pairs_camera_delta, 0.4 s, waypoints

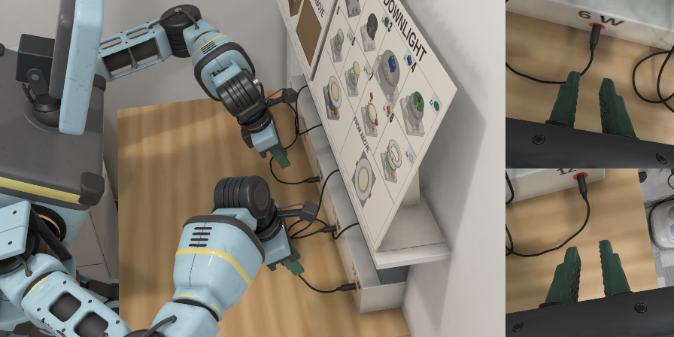R 77 170 1145, 45 59 67, 16 68 -71, 22. L 65 -24 1379, 45 59 67, 16 69 -71, 22. Camera 1067, -3 -72 -70

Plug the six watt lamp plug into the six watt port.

R: position x=+0 y=+0 z=+0 | L: position x=-36 y=-13 z=-20 rotation rx=+0.0 ry=-0.3 rz=+0.2
